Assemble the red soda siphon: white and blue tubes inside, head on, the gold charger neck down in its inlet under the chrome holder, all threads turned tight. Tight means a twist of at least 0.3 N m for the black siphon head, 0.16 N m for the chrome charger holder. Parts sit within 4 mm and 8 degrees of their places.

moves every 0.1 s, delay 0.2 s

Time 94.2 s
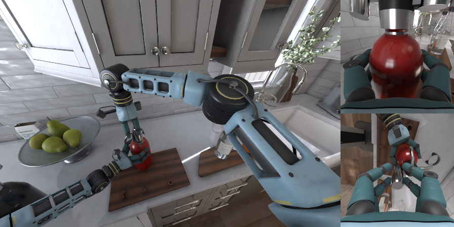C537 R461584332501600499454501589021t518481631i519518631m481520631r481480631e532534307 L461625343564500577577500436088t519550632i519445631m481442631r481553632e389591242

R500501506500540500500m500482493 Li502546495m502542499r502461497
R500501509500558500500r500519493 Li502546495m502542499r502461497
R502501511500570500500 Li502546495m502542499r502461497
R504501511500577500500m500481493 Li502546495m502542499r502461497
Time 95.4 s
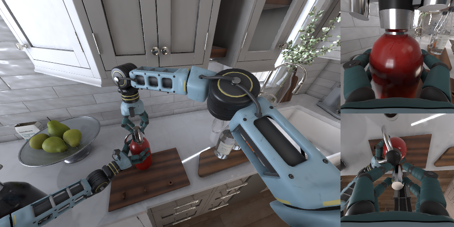C537 R464585339498600498599502510021t518481631i519518631m481520631r481480631e534530306 L460625344564499577577500436088t519550632i519445631m481442631r481553632e389591243

R512500492500581500500m500479492 Li502546495m502543499r502461497
R511500490500581500500 Li502546495m502542499r502461497
R508501488499581500500 Li502546495m502542499r502461497
R506501487499581500500m500478492 Li502546495m502543499r502461497
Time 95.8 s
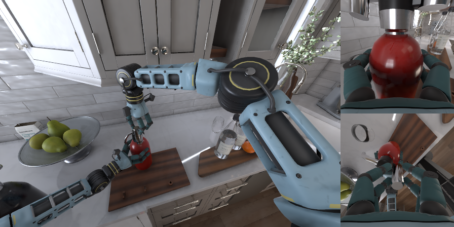C537 R468584338498600500572502430021t518481631i519518631m481520631r481480631e538525305 L460625344564499577577500436088t519550632i519445631m481442631r481553632e389591243

R502501486499581500500e494482486 Li502546495m502543499r502461497
R500501486499581499500r500522491 Li502546495m502543499r502461497
R497500487499580499500 Li502546495m502543499r502461497
R494500488499580499500e485490487 Li502546495m502543499r502461497
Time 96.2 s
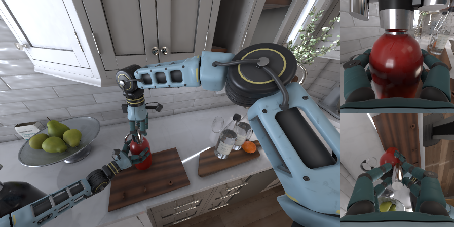C537 R469585334498600502492501400021t518481631i519518631m481520631r481480631e540519302 L460625344564500577577500436088t519550632i519445631m481442631r481553632e389591243

R493501490500574500500m500477491e486495491 Li502546495m502543499r502461497
R493501493500563500500e487497493 Li502546495m502543499r502461497
R495501495500546500500r500523491 Li502546495m502543499r502461497
R498500497499527500500 Li502546495m502543499r502461497
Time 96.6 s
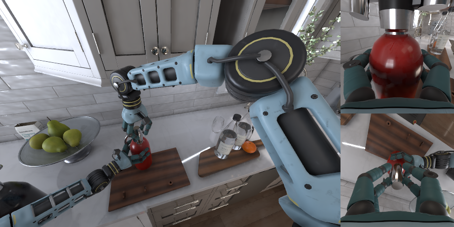C537 R468585330500600502420501440021t518481631i519518631m481520631r481480631e536514297 L460625344564499577577500436088t519550632i519445631m481442631r481553632e389591243

Rm500476491 Li502546495m502543499r502461497
Li502546495m502543499r502461497
R501500499500501500500 Li502546495m502543499r502461497
Li502546495m502543499r502461497
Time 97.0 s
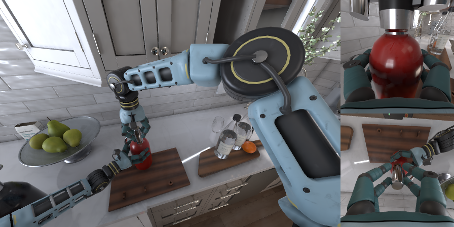C537 R467585330500600501405501468021t518481631i519518631m481520631r481480631e534514296 L461625344564499577577500436088t519550632i519445631m481442631r481553632e390591243

Rr500524490 Li502546495m502543499r502461497
Rt500488500i500512500m500488494r500511494 Li502546495m502543499r502461497
Rm500490494r500509494 Li502546495m502543499r502461497
Ri500510500m500492495r500507495 Li502546495m502543499r502461497
R502500499m500494496r500506496 Li502546495m502543499r502461497
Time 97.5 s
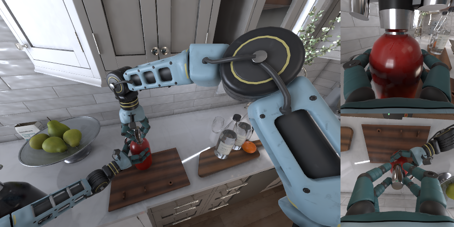C537 R466585330501600502405501468026t518479631i519521631m481520631r481480631e534514295 L460625344564500577577500436088t519550632i519445631m481442631r481553632e389591243

Rm500496497r500504497 Li502546495m502543499r502460497
R502499499m500498498r500503498 Li502546495m502543499r502460497
Rm500499499r500501499 Li502546495m502543499r502460497
Rm500501500r500499500 Li502546495m502543499r502460497
R503498500500492500500m500502501r500497501 Li502546495m502543499r502461497
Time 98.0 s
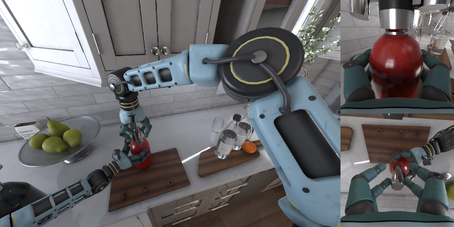C537 R466585330501600501405501468045t518470631i519530631m481522629r481479628e534514295 L461625343564500577577500436088t519550632i519445631m481442631r481553632e389591243

R505498501499479501500m500504501r500496502 Li502546495m502543499r502461497
R507498503498461501500m500506502r500493502 Li502546495m502543499r502460497
R509499504499445501500m500507502r500493502 Li502546495m502543499r502460497
R509500507499434500500 Li502546495m502543499r502460497
R508500508500429500500 Li502546495m502543499r502460497
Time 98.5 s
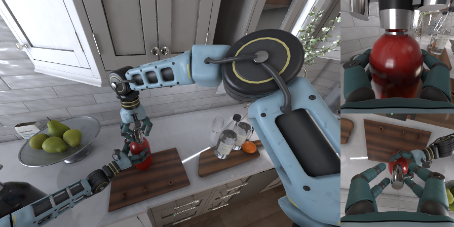C537 R467585330500600500413500451045t518470631i519530631m481525630r481475630e535515297 L461625344564500577577500436088t519550632i519445631m481442631r481553632e390591243

R506500510500427500500m500502500 Li502546495m502543499r502460497
R504500511501426500500r500499500 Li502546495m502543499r502461497
R501500511501425500500e500516509 Li502546495m502543499r502460497
R499500510501425501500 Li502546495m502543499r502460497
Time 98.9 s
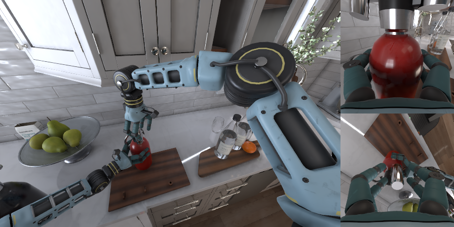C537 R469585333500600499468499405045t518469631i519530631m481530631r481470631e539519302 L460625343564500577577500436088t519550632i519445631m481442631r481553632e389591243

R497499509500425500500 Li502546495m502543499r502460497
R495500509500426500500 Li502546495m502543499r502460497
R493500507500426500500 Li502546495m502543499r502460497
R492500505500426501500 Li502546495m502543499r502460497
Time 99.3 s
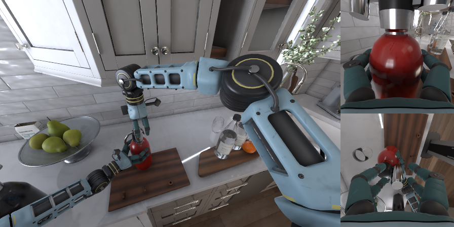C537 R469584336500600500547500412045t518469631i519530631m481531631r481469631e539524305 L460625343564500577577500436088t519550632i519445631m481442631r481553632e389591243

R490499503501425501500 Li502546495m502543499r502460497
R490499501501425501500 Li502546495m502543499r502460497
R490500498501425501500e488509500 Li502546495m502543499r502460497
R490500496500425500500 Li502546495m502543499r502460497
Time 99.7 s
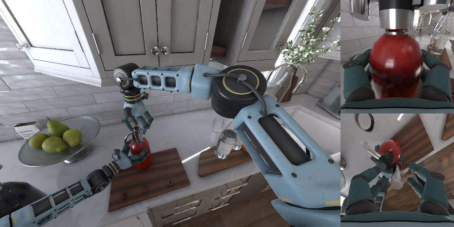C537 R466584339500600499596500474045t518469631i519530631m481531631r481469631e536529306 L461625343564500577577500436088t519550632i519445631m481442631r481553632e389591242

R491500494500425500500 Li502546495m502543499r502460497
R492499492500425500500 Li502546495m502543499r502460497
R494499490500426501500 Li502546495m502543499r502460497
R496500488500426501500 Li502546495m502543499r502460497
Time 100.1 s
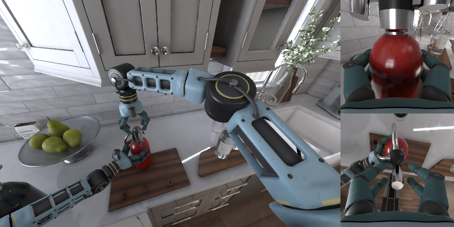C537 R462585338500600500585500552045t518469631i519530631m481531631r481469631e532532306 L460625343564500577577500436088t519550632i519445631m481442631r481553632e389591242

R499500488500426501500 Li502546495m502543499r502460497
R501500487500425501500 Li502546495m502543499r502460497
R502499488500430500500 Li502546495m502543499r502460497
R503499490500440500500 Li502546495m502543499r502460497
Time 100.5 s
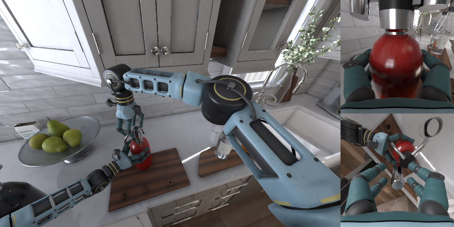C537 R460584335500600500521500598045t518469631i519530631m481531631r481469631e532534307 L461625343564500577577500436088t519550632i519445631m481442631r481553632e389591242

R504499493500456500500e504500501 Li502546495m502543499r502460497
Li502546495m502543499r502460497
R503500497500488500500 Li502546495m502543499r502460497
Li502546495m502543499r502460497
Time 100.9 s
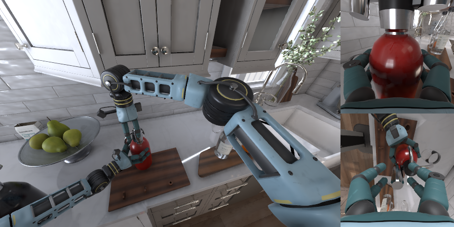C537 R461584332500600500454500589045t518469631i519530631m481531631r481469631e534535308 L460625343564500577577500436088t519550632i519445631m481442631r481553632e389591243

Li502546495m502543499r502460497
Li502546495m502543499r502460497
Li502546495m502543499r502460497
Rt500512500i500488500m500488500r500512500 Li502546495m502543499r502460497
